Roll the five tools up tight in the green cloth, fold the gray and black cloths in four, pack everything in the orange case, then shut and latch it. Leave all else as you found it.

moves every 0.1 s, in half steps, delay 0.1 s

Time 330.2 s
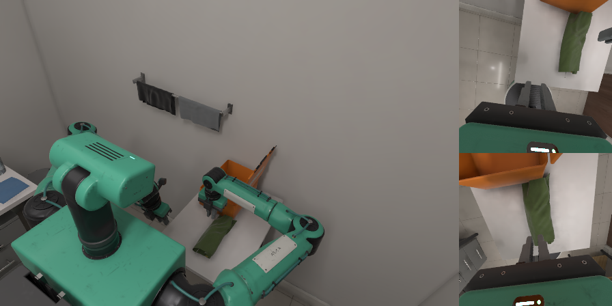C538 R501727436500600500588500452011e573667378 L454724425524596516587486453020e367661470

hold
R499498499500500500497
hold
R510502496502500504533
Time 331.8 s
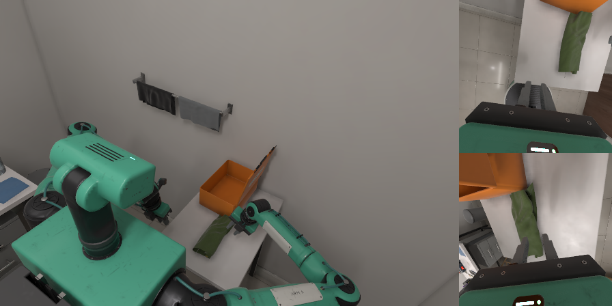C538 R525741431461590521579544457030e592682340 L454724425524596516587486453020e367661470

R531528491512500520500
R524522492509500517500
R510512496
R501502499501500501500
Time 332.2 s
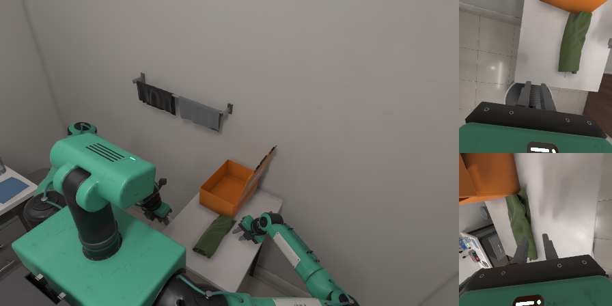C538 R531747429450582527572557461030e593687329 L454724425523596516587487453020e367661470

hold
hold
hold
R499506510498502487500
R500514520495502476500
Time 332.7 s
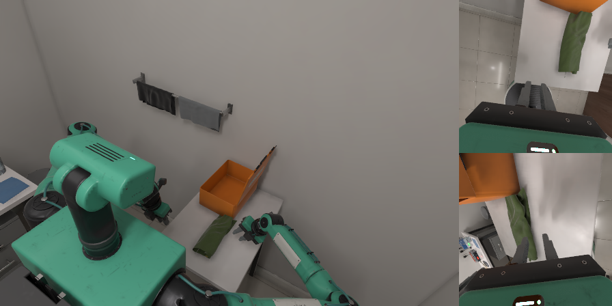C538 R531747429450582527572557461030e593687329 L454724425523596516587486453020e367661470

R499516524494502472500
R502518524494504469500
R500518523494504469500
R500516523495504470500e484488557
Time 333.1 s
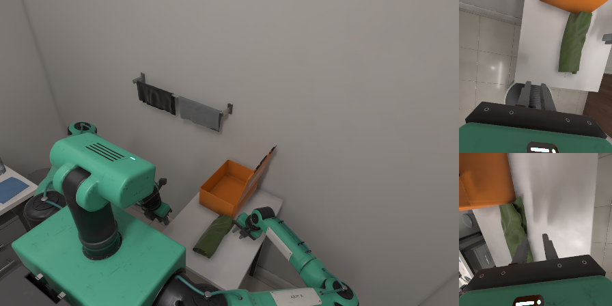C538 R532751434468591524581540457030e591686339 L454724425523596516587486453020e367661470

R500518523495504470500
R502516524494504472500
R499514518495502473500
R497510514497502475500
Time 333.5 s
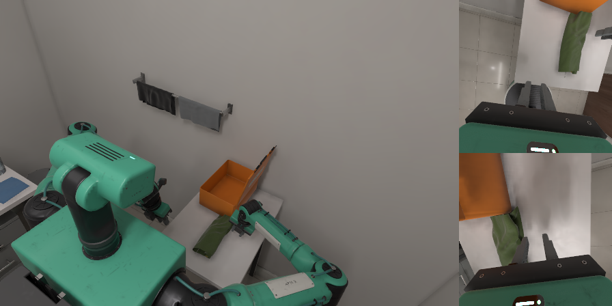C538 R532756440489597520586519454030e587684351 L454724425523596516587486453020e367661470

R497512511495500476500
R497510511494500478500
R497510511494500478500
R496510513495500479500
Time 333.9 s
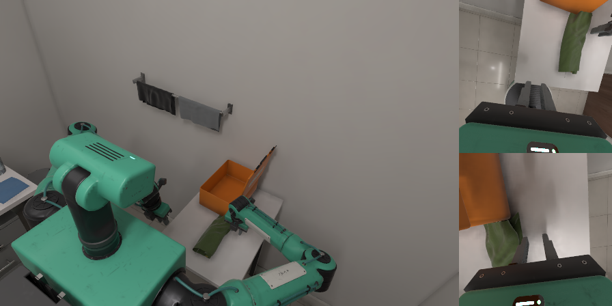C538 R532759443507598517588501453030e582684361 L454724425523596516587486453020e367661470

R490510510497500486500
R485506507
R489504503
R496504499
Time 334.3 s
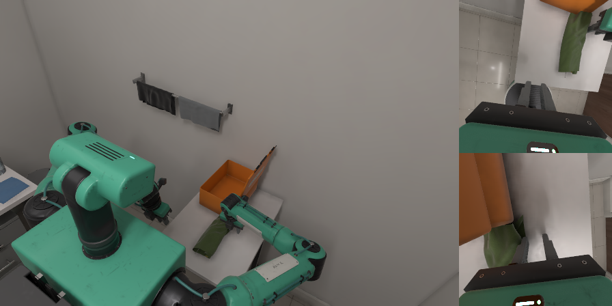C538 R530761446518597514588491453030e577684368 L454724425524596516587486453020e367661470

hold
hold
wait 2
R501500499
hold
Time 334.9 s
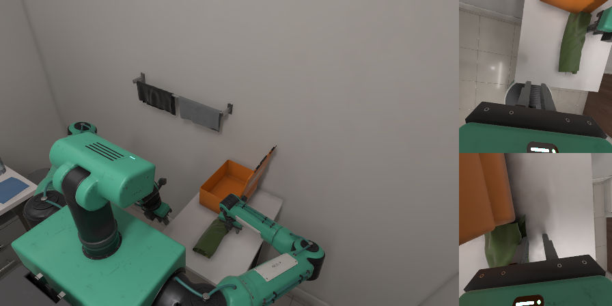C538 R529762446517597514588491453030e577685368 L454724425524596516587486453020e367661470

R501502499
hold
R499500499
R501500496
R505500491
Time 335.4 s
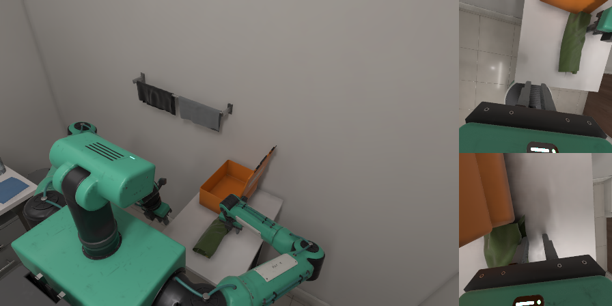C538 R530762446517597514588491453030e577685368 L454724425524596516587486453020e367661470

R511500488
R512500487
R511500486
R510500487
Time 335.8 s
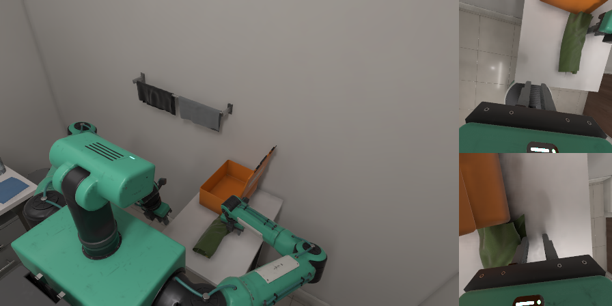C538 R532762444517597514588491453030e578685366 L454724425524596516587486453020e367661470

R511500488
R512500487
R511500486
R511500486
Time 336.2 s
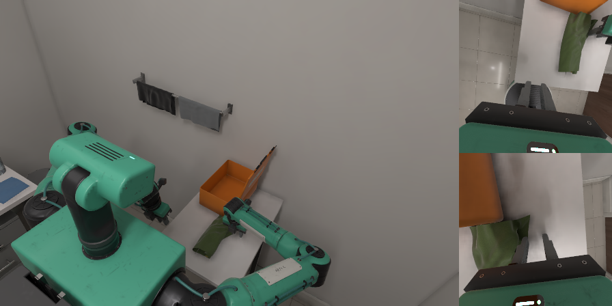C538 R534762442517597514588491453030e580685363 L454724425524596516587486453020e367661470

R511500488
R511500488
R508500489
hold
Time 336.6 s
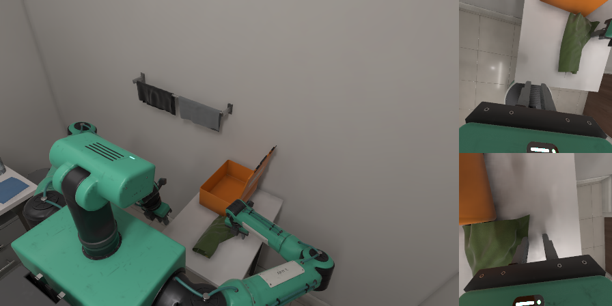C538 R536762439517597514588491453030e582685360 L454724425524596516587486453020e367661470

hold
hold
R497490500497502506494
R492480503495502511500
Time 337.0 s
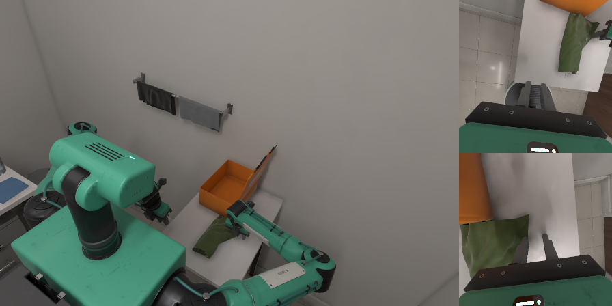C538 R537762438517597514588491453030e582685360 L454724425524596516587486453020e367661470

R482484507492502514500
R472494512489500514500
R466498515489500512500
R468498513490500513500
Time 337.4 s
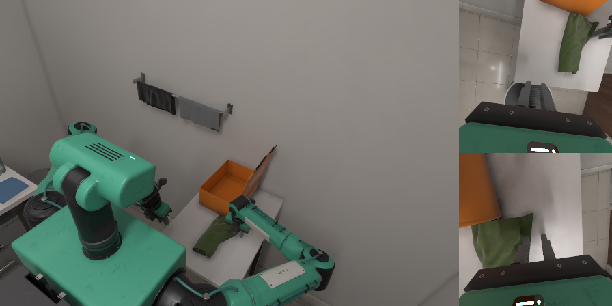C538 R533760440507599508588497452024e581685362 L454724425523596516587486453020e367661470

R480502506
R493506499
R498510496500500500500
R500510497
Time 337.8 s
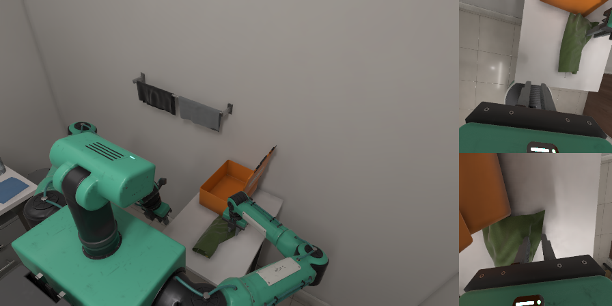C538 R529761442502600503588500452024e579686365 L454724425524596516587486453020e367661470

hold
R499500499
hold
hold
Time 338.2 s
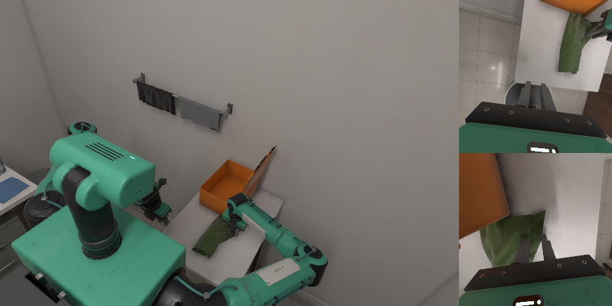C538 R529762442502600503588500452024e578687365 L454724425524596516587486453020e367661470

hold
R500500497
R501502499
R500504500
R499504499
R499504499
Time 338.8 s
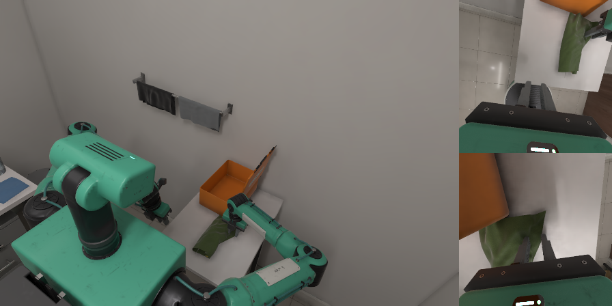C538 R529763442502600503588500452024e578688365 L454724425524596516587486453020e367661470

R500504497
hold
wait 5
R500504497500500500496
R500502497
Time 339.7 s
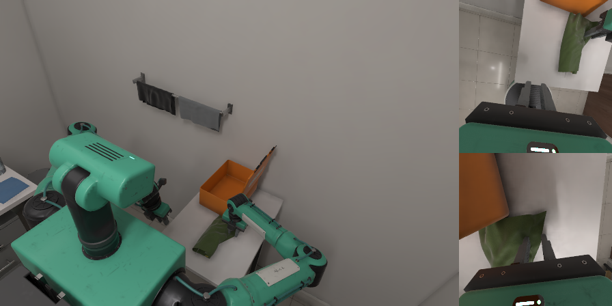C538 R529763442502600503588500452024e578688365 L454724425524596516587486453020e367661470

hold
hold
R503504497499500499496
hold
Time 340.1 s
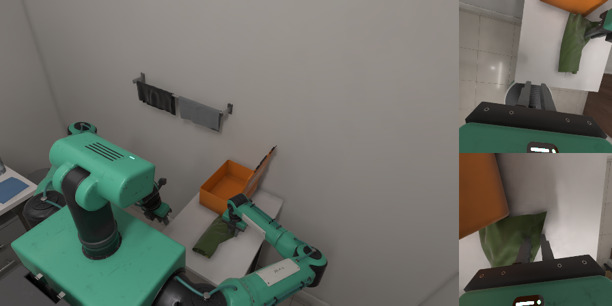C538 R529763442501600503588500453016e578688365 L454724425524596516587486453020e367661470

R503504497500500500497
hold
R504502496501500499496
hold
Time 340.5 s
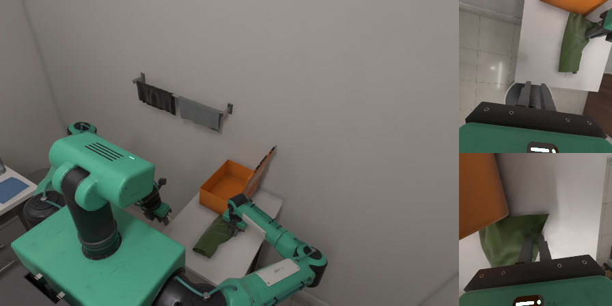C538 R529763442501600503588500453010e578688365 L454724425524596516587486453020e367661470

R504504496499500499497
R504504496
R504504496500500500497
R504504496
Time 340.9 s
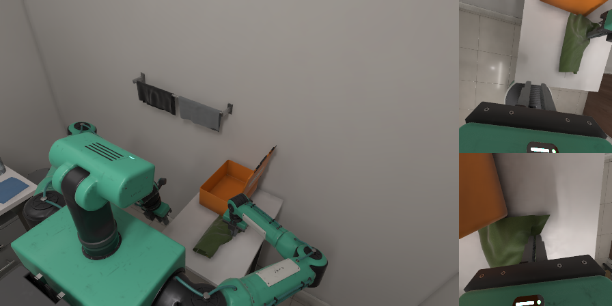C538 R529763442502600503588500453002e578688365 L454724425524596516587486453020e367661470

hold
R501502496
hold
R500504497500500500504
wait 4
R501490496
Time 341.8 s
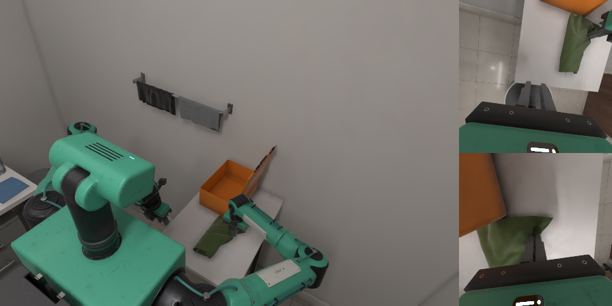C538 R530763441501600503588500452002e579688364 L454724425524596516587486453020e367661470

R504482493497500500500
R504474493496500502500
R504472493
R503474494497500500500
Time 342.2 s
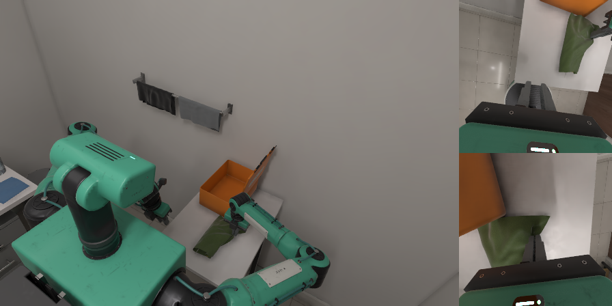C538 R531760441501600502588500452002e580686363 L454724425523596516587486453020e367661470

R503474494497500500500
R498474496
R494474497
R490476499
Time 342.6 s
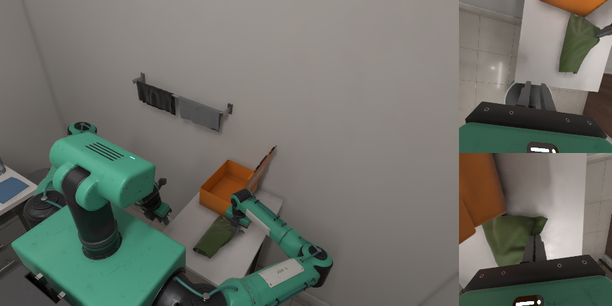C538 R531754440501600500588499452002e581684363 L454724425524596516587486453020e367661470

R490476499
R490476499
R490476499
R490476499
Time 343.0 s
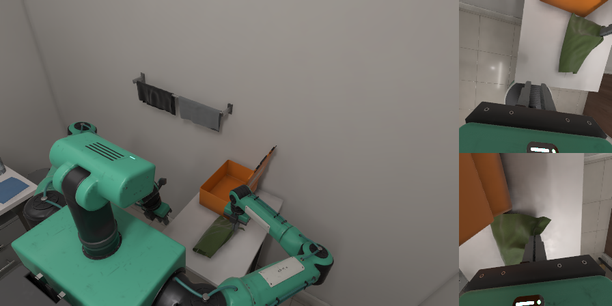C538 R529749440501600500588499452002e581682364 L454724425524596516587486453020e367661470

R490476499
R490476499e497488509
R490478499e497488509
R487478502e495492511
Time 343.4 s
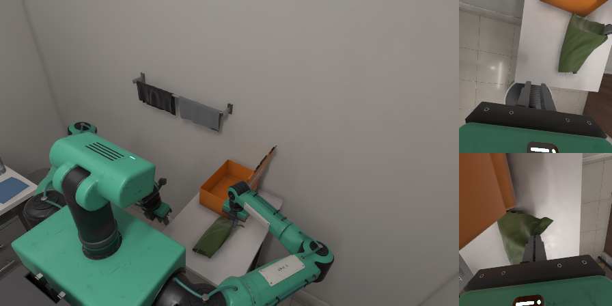C538 R527744440501600500588499452002e581680365 L454724425524596516587486453020e367661470

R483480503e493494513
R480482503e492494514
R480482503e490494516
R480482503e490494516
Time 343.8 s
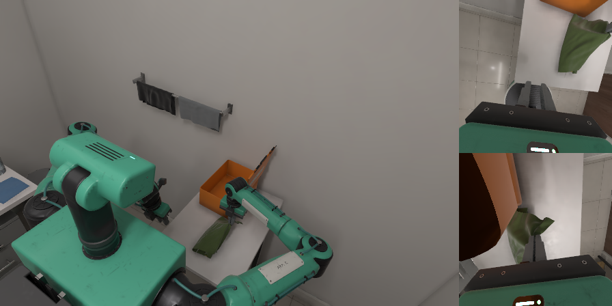C538 R524740441501600500588499452002e579678368 L454724425524596516587486453020e367661470

R480482503
R482482505
R482482505
R480482503
